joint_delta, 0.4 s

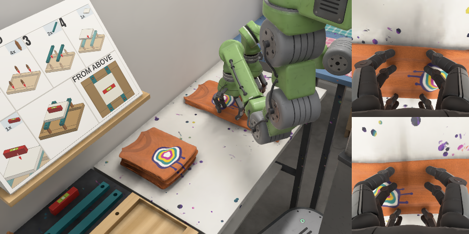R joints -21 -26 76 49 137 124 -37, 444 -60 841, 0 0 -100, -97 -26 0, 60, tips 19 -38 147, 18 38 146, -18 38 147, -18 -37 147. L joints -22 -14 36 91 119 148 -23, 409 69 837, 0 0 -100, 96 27 0, 59, tips 19 38 147, 18 -38 147, -18 -38 147, -18 38 147. Torso joints 722. Base. Camera -402 846 1735, 65 -42 -63, -60 -80 -8

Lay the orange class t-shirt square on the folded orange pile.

R499512472499515475517501t500500500i500500500m500500500r500500500 L499514467503528465530501t500500500i500500500m500500500r500500500 B500500500
